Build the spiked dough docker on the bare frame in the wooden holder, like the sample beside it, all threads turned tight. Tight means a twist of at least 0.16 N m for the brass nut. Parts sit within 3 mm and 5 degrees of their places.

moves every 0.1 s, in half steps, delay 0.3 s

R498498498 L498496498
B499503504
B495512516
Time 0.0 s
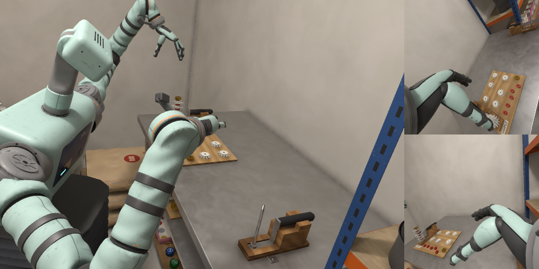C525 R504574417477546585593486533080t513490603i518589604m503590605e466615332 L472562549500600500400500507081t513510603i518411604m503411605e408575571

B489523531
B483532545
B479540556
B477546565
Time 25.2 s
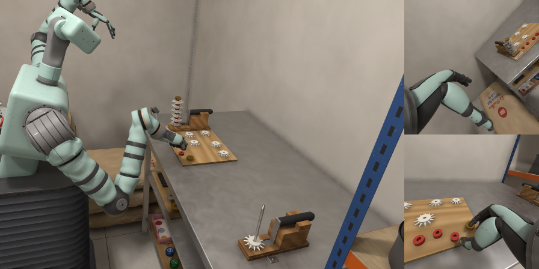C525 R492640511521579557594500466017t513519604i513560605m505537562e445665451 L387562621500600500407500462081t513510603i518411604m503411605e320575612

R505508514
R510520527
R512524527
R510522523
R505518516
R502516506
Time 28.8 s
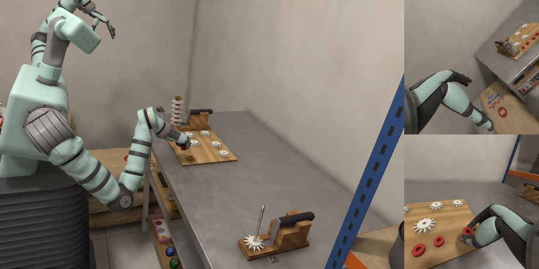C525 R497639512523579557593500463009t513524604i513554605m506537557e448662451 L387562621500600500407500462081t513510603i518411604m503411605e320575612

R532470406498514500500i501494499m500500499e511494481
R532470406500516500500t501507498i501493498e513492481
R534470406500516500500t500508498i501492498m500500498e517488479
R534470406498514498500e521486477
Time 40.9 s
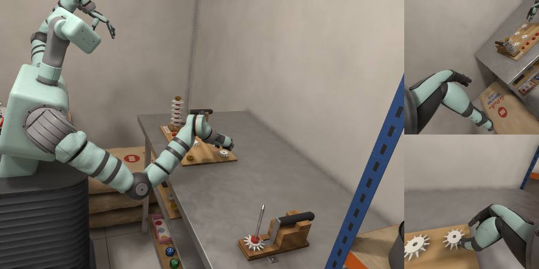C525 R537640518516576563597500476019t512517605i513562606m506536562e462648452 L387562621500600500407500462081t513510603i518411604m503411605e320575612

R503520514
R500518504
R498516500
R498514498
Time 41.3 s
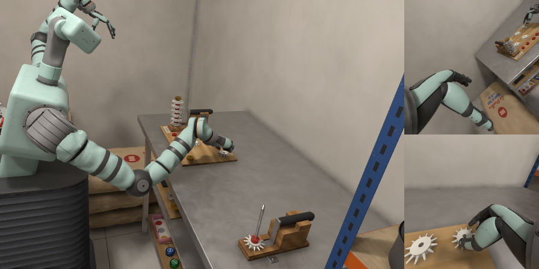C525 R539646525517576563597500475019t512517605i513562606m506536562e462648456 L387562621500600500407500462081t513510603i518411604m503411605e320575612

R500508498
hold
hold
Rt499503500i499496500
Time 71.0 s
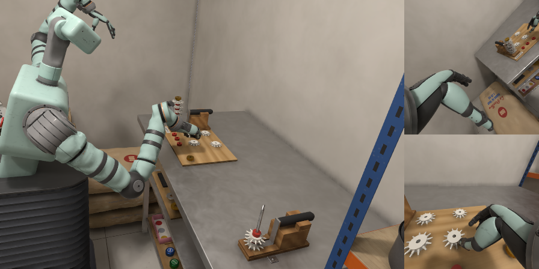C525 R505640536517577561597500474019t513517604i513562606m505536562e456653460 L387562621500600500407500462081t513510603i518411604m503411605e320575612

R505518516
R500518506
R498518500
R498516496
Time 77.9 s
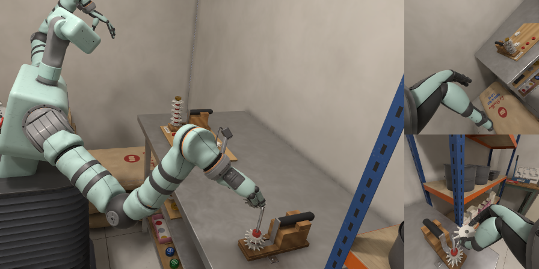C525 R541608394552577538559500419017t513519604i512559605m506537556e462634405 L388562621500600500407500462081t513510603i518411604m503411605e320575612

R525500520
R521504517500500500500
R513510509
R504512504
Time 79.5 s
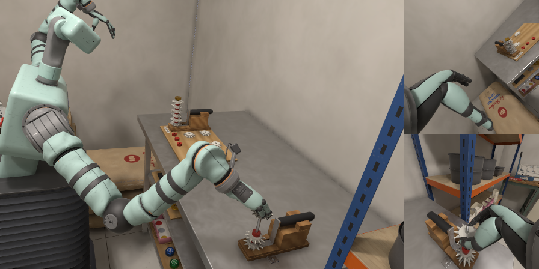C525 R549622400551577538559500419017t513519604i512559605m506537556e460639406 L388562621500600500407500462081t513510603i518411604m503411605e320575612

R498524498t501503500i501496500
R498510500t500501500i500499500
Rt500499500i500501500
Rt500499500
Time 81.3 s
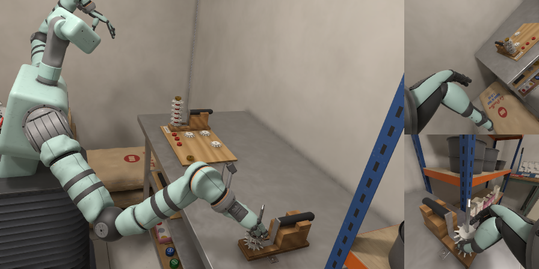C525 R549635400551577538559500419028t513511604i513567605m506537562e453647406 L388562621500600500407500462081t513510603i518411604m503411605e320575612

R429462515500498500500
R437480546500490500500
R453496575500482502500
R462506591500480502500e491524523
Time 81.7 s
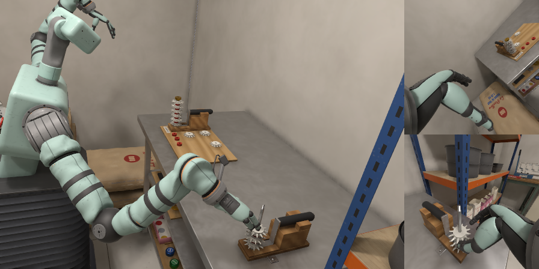C525 R541628399552577538559500419028t513511604i513567605m506537562e453647405 L388562621500600500407500462081t513510603i518411604m503411605e320575612

R464508597500482502500
R464508597500482502500
R462508599500484500500t500503500i500497500
R462508599500484500500t500505500i500495500
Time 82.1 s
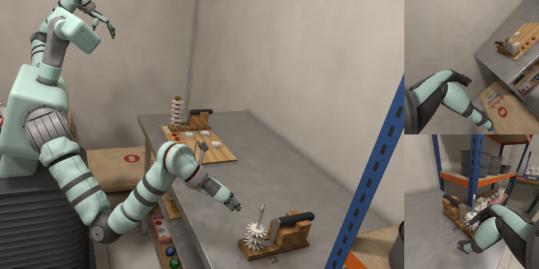C525 R529628419546577544569500428028t513511604i513567605m506537562e449654411 L388562621500600500407500462081t513510603i518411604m503411605e320575612

R464508599500484502500i500495500
R464508599502484502500t500505500i500495500
R464508597502484500500t500501500i500499500
R464508597500484500500t500504500i500495499
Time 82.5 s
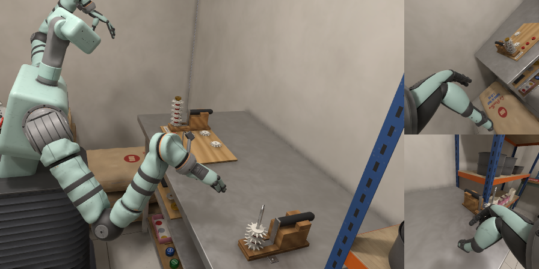C525 R522630438541578547576499435023t513514604i513563606m506537562e448658417 L387562621500600500407500462081t513510603i518411604m503411605e320575612

R462508597500484502500t500501500i500499500
R464508597500484502500t500502500i500497500
R464508597500484500500t501506499i501494499m500500498
R464508595502484500500t500501500i500501500m500500501e496506538
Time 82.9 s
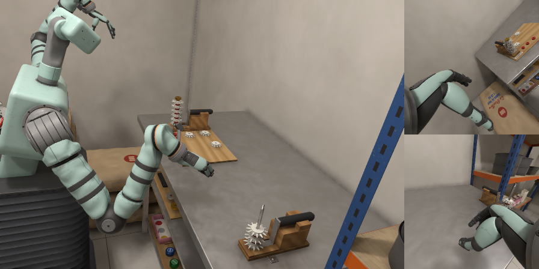C525 R513633463535578552584499445017t513518604i513559605m506537562e447663430 L387562621500600500407500462081t513510603i518411604m503411605e320575612

R464508595502484502500i500502500e498502536
R464508595500484502500
R464508595500484500500
R464508595502484500500
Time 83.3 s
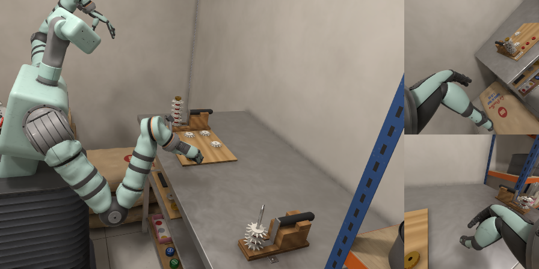C525 R506635485528578556589500455014t513520604i513558605m506537562e447664440 L387562621500600500407500462081t513510603i518411604m503411605e320575612

R464508595502484500500e502494536
R466506592500484500500e510490529
R466506590500484500500e523480521
R469506582502486502500e523480517
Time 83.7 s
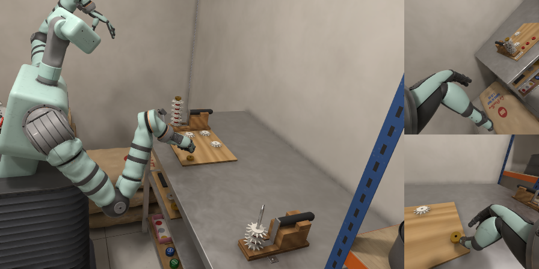C525 R497638507522578558594500466016t513520604i513559605m506537563e446664450 L387562621500600500407500462081t513510603i518411604m503411605e320575612

R474506568502488502500e513484521
R479502549500490500500e509488519
R486500531500494500500e514488507
R495500512e512490497
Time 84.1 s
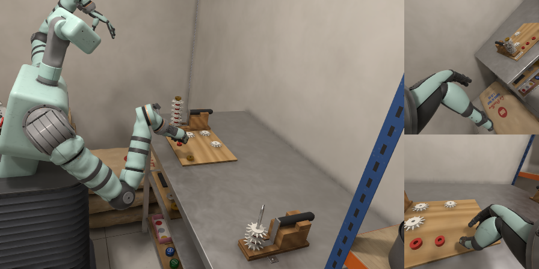C525 R491640526515579560597500476016t513520604i513559605m506537563e449661456 L388562621500600500407500462081t513510603i518411604m503411605e320575612

R498496500
R498496498
hold
hold
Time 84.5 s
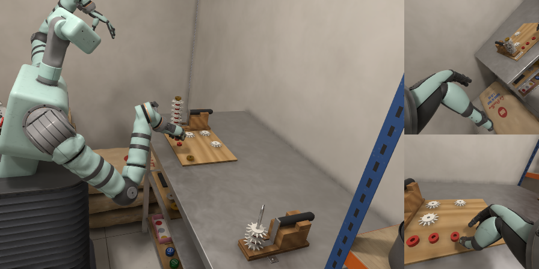C525 R489640530514579560598500478016t513520604i513559605m506537563e451659457 L388562621500600500407500462081t513510603i518411604m503411605e320575612

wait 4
R500496496
hold
hold
hold
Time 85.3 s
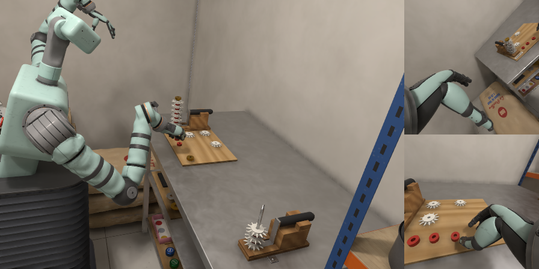C525 R489640530514579560598500478016t513520604i513559605m506537563e451659457 L387562621500600500407500462081t513510603i518411604m503411605e320575612

R503508512
R508520528
R510524529
R508522526
R503518516
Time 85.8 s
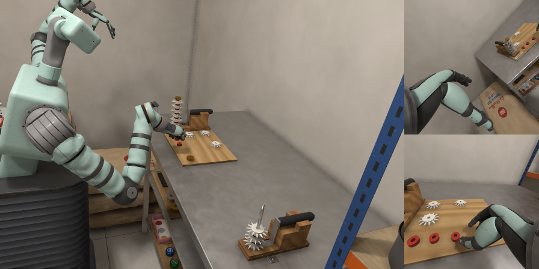C525 R490642532513579560598500478016t513520604i513559605m506537563e451658457 L387562621500600500407500462081t513510603i518411604m503411605e320575612

R500516506
R500516500
R500514498e505500486
R500508496
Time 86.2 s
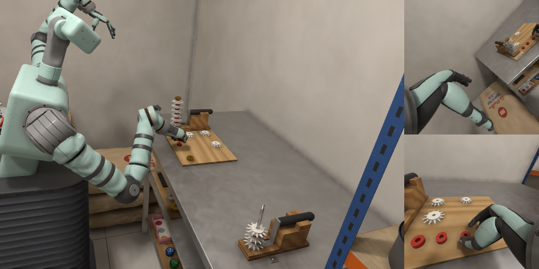C525 R491647538514579560598500478016t513520604i513559605m506537563e452658457 L387562621500600500407500462081t513510603i518411604m503411605e320575612

hold
R498498498
Rt500502500i500498500
Rt500505500i500496500
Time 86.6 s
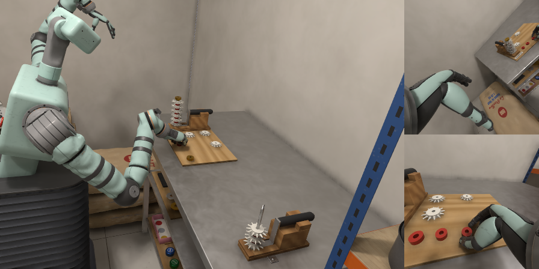C525 R491650538514579560598500478016t513520604i513559605m506537563e452658455 L387562621500600500407500462081t513510603i518411604m503411605e320575612

Ri500496500
Rt499504500i500496500
Rt499504500i500495500
Rt499502499i500497499m500500499
Rt500506498i501494498m500500497
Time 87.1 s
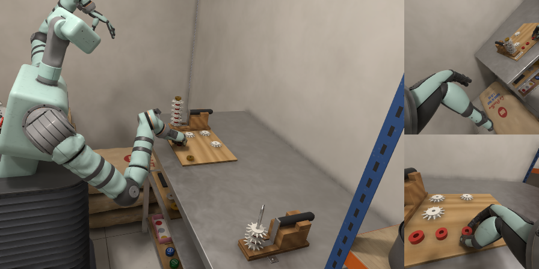C525 R491650538514579560598500478010t514524605i513555605m506537563e452658455 L387562621500600500407500462081t513510603i518411604m503411605e320575612

hold
Rt499504499i500497499m500500497
Ri500498500m500500497
hold
hold
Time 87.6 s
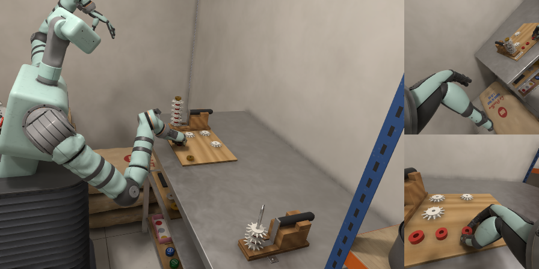C525 R491650538514579560598500478008t514525604i513554605m506537560e452658455 L387562621500600500407500462081t513510603i518411604m503411605e320575612

R500492498
R500484496
R501462492
R505442482
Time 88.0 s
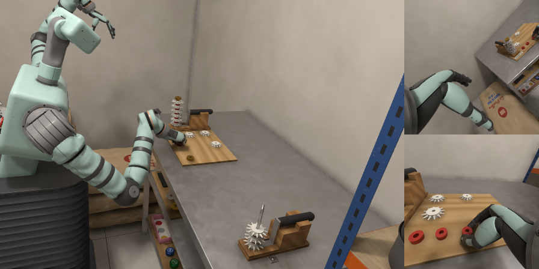C525 R491650538514579560598500478008t513525604i513555605m506537558e452658455 L387562621500600500407500462081t513510603i518411604m503411605e320575612

R513442453500506500500e506494504
R523454424500514500500t501503500i500496499e505502486
R530464408500516500500e500508476
R532470400500516500500e498510470
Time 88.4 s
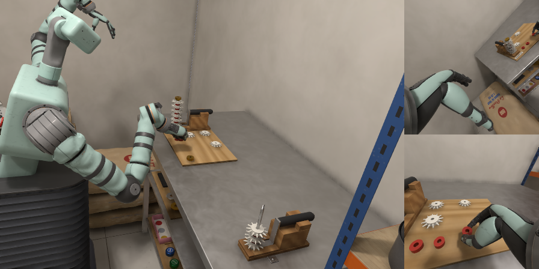C525 R493640533514579560597500477008t513525604i513555605m506537558e453657458 L387562621500600500407500462081t513510603i518411604m503411605e320575612

R532472400500516500500t501505499i501495499m500500499e500506468
R534474400500516500500t501506499i501494499
R534472400500518498500t501507498i501493498m500500498
R532474400500518498500t501508498i501492498m500500498e506500474
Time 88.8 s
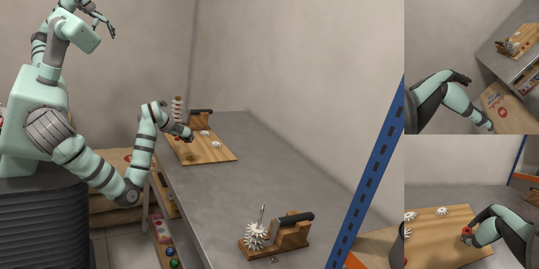C525 R500633512521578559594501466008t513525605i513554605m506537557e453658452 L388562621500600500407500462081t513510603i518411604m503411605e320575612

R534474400498516500500m500500498e510496471
R534472400498516500500m500501498e512492473
R532472400500516500500e512488471
R531472398500516500500e516488469
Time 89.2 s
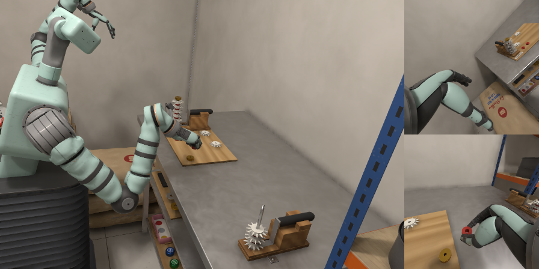C525 R508628490528578556589500455008t514525604i513554605m506537555e454659446 L387562621500600500407500462081t513510603i518411604m503411605e320575612

R534472400500518500500e518484465
R534472400498518500500e518482461
R532472400498516498500e517478455
R532472402500516498500e517478451
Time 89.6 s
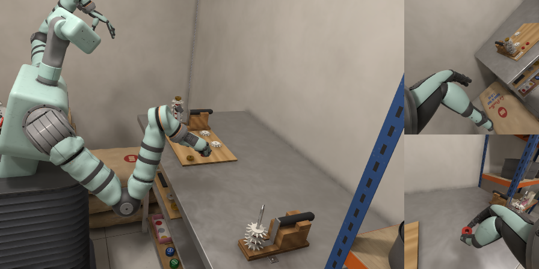C525 R516623468534578552583501444008t514525604i513554605m506538554e457656440 L387562621500600500407500462081t513510603i518411604m503411605e320575612

R532472402500516500500e517474449
R532472400500516500500
R532472400500516498500
R530472402498518498500
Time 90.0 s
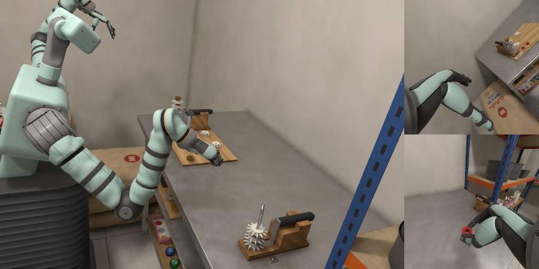C525 R523618449540578548577500436008t514525604i513554605m506538554e460652432 L387562621500600500407500462081t513510603i518411604m503411605e320575612

R530474404498522500500
R532476404500524500500
R532478402500518498500
R532484402
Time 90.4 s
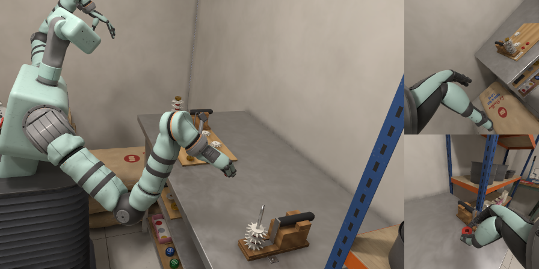C525 R531612424546579541567500425008t514525604i513554605m506538554e463644419 L387562621500600500407500462081t513510603i518411604m503411605e320575612

R528490410
R525494422500504500500
R518496443
R510498465498502498500
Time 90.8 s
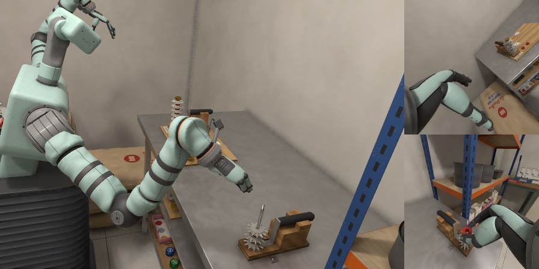C525 R538608403549578538561501421008t514525604i513554605m506538554e462637408 L388562621500600500407500462081t513510603i518411604m503411605e320575612

R503500484t500507498i501494498
Rt500504499i501496499m500499501
Rm500499502
hold
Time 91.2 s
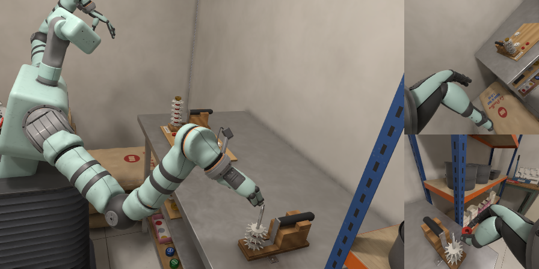C525 R541608394550578537560500420008t514525604i513554605m506538554e462634404 L388562621500600500407500462081t513510603i518411604m503411605e320575612

Rm500500502
hold
hold
hold
hold
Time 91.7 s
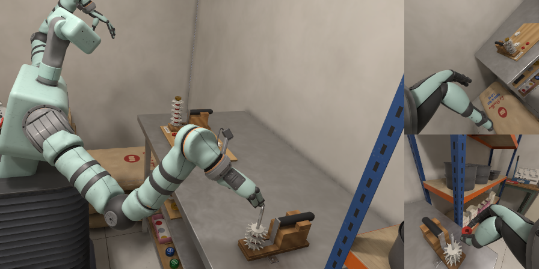C525 R541609394550578537559500420008t514525604i513554605m506537557e461634404 L388562621500600500407500462081t513510603i518411604m503411605e320575612

hold
hold
R498496502
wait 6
R509498507
R521498515
R525500520
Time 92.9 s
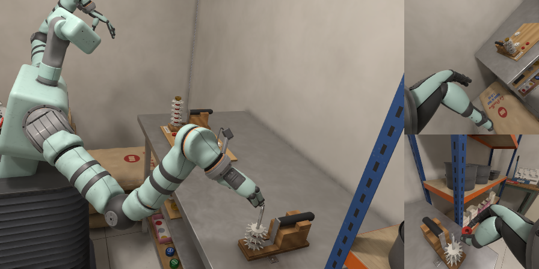C525 R542608395550578537559500420008t514525604i513554605m506537557e462634404 L388562621500600500407500462081t513510603i518411604m503411605e320575612

R525502520
R521506515
R513510509
R504512506
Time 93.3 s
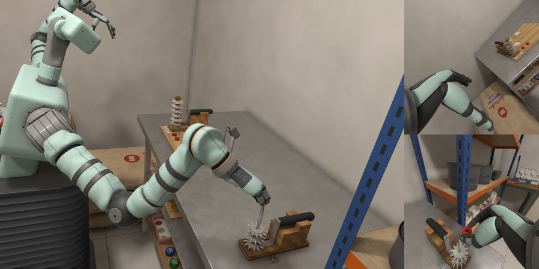C525 R547609399550578537559500420008t514525604i513554605m506537557e464632406 L388562621500600500407500462081t513510603i518411604m503411605e320575612

R498512500
R498512500
R498512500
R498514498
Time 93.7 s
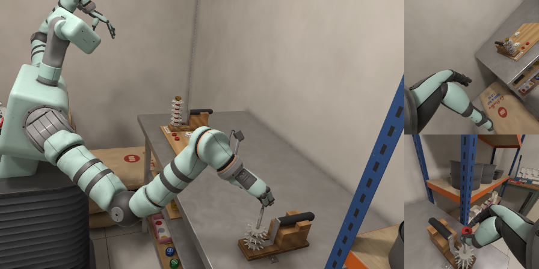C525 R549612400550578537559500419008t514525604i513554605m506537557e464633406 L388562621500600500407500462081t513510603i518411604m503411605e320575612

R498514498
R498514500e492508495
R498518500
R498534498
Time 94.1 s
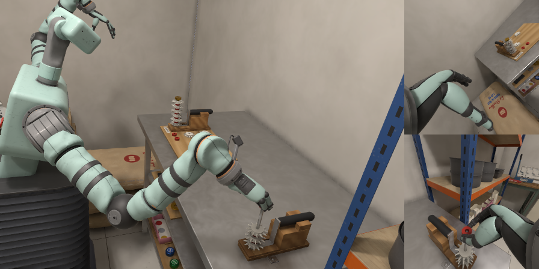C525 R549616400550578537559500420008t514525604i513554605m506537557e462636406 L388562621500600500407500462081t513510603i518411604m503411605e320575612

R498550498
R498554500
R498546500
R498534500
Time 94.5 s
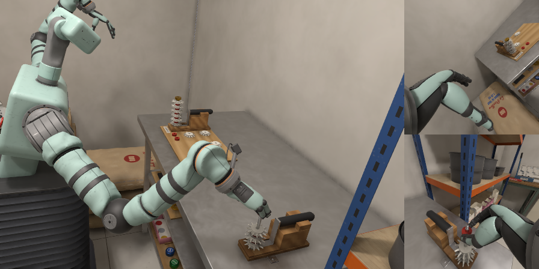C525 R549622400550578537559500420008t514525604i513554605m506537557e459639405 L387562621500600500407500462081t513510603i518411604m503411605e320575612

R498520498t501503499i500497499
R496510500t500501500i500499500
Rt500499500i500501500
Ri500501500
